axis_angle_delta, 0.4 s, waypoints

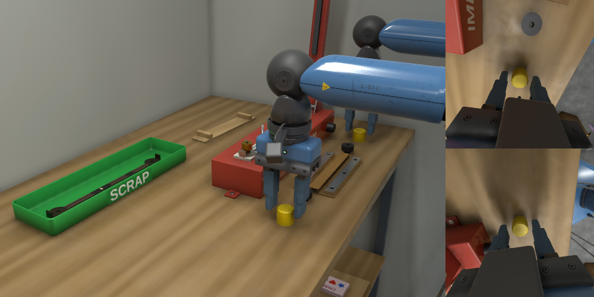R 408 -167 35, -1 0 -100, -100 -2 1, 42. L 400 261 34, 0 0 -100, -100 -2 0, 42. Camera 122 881 428, 50 -77 -40, -84 -54 -1

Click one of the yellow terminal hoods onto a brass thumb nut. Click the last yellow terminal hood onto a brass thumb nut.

right position: 0.0 0.0 -1.0; rotation: -0.27 -0.96 -0.04 0.5
left position: 0.1 0.0 -0.9; rotation: 0.15 -0.99 -0.03 0.1
